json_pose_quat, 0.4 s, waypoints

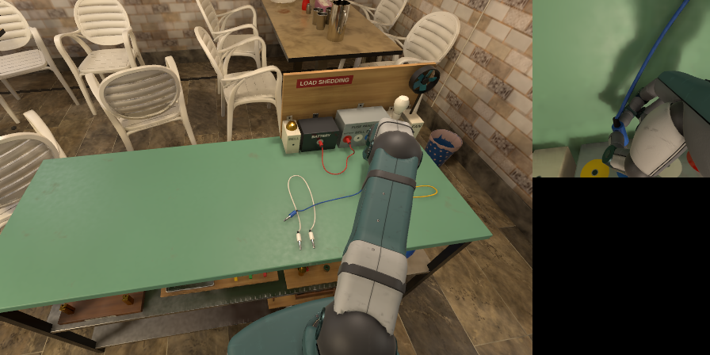R 675 -496 42, 59 -73 -33, -3 40 -92, 3, tips 18 34 107, 19 58 107, 6 45 62. Base. Head -15 49. Camera 16 152 769, 64 -17 -75, -26 -97 0
{"arm": {"position": [0.675, -0.496, 0.042], "rotation": [0.255, -0.182, 0.796, -0.518], "gripper": 0.003, "thumb": [0.018, 0.034, 0.107], "index": [0.019, 0.058, 0.107], "middle": [0.006, 0.045, 0.062]}, "base": [0.000, 0.000, 0.000], "head": [-0.263, 0.848]}

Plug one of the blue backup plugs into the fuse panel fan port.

{"arm": {"position": [0.683, -0.495, 0.044], "rotation": [0.243, -0.157, 0.815, -0.501], "gripper": 0.000, "thumb": [0.019, 0.040, 0.105], "index": [0.020, 0.052, 0.103], "middle": [0.006, 0.045, 0.063]}}
